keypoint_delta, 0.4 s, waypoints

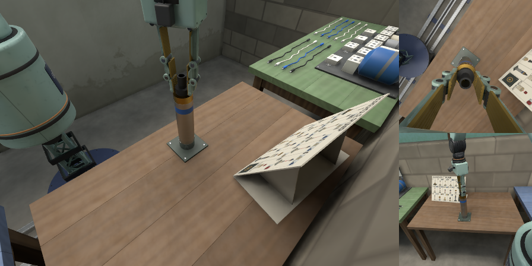R -51 300 462, 0 100 0, 94 0 -33, 42. Camera 584, 0 74 67, 100 0 0

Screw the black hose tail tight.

R500500500530499524471499476
